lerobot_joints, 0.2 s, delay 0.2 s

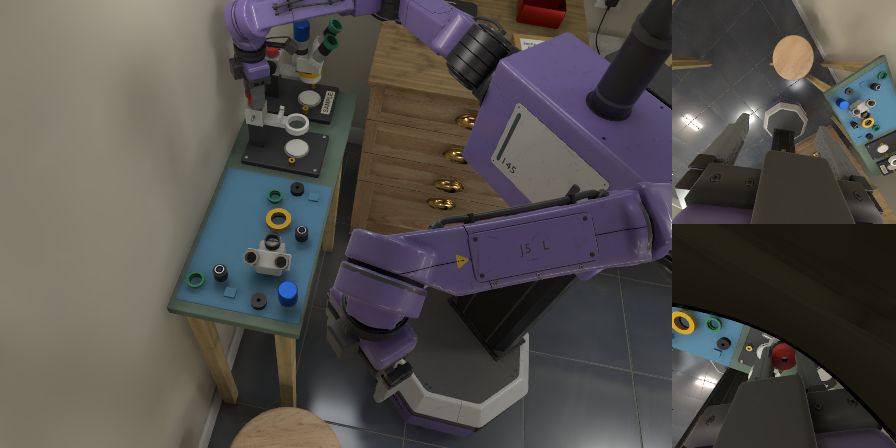R joints 130 103 53 97 -61 -114 40, 382 -583 167, 0 0 -100, -11 -99 0, 32. L joints 144 -1 24 63 18 -101 53, 576 113 405, 0 0 -100, 0 -100 0, 94. Torso joints 788. Camera 749 259 1012, -34 -44 -83, -85 53 6
{"right_j1.pos": 130.4, "right_j2.pos": 103.3, "right_j3.pos": 52.6, "right_j4.pos": 97.3, "right_j5.pos": -61.0, "right_j6.pos": -113.7, "right_j7.pos": 40.3, "right_grip.pos": 34, "left_j1.pos": 144.2, "left_j2.pos": -0.8, "left_j3.pos": 23.8, "left_j4.pos": 63.0, "left_j5.pos": 17.9, "left_j6.pos": -100.6, "left_j7.pos": 52.7, "left_grip.pos": 100, "t1.pos": 787.7}

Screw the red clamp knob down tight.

{"right_j1.pos": 123.9, "right_j2.pos": 102.3, "right_j3.pos": 57.6, "right_j4.pos": 97.2, "right_j5.pos": -60.0, "right_j6.pos": -111.7, "right_j7.pos": 99.4, "right_grip.pos": 23, "left_j1.pos": 144.3, "left_j2.pos": -0.7, "left_j3.pos": 23.8, "left_j4.pos": 63.1, "left_j5.pos": 17.9, "left_j6.pos": -100.6, "left_j7.pos": 52.6, "left_grip.pos": 100, "t1.pos": 787.7}
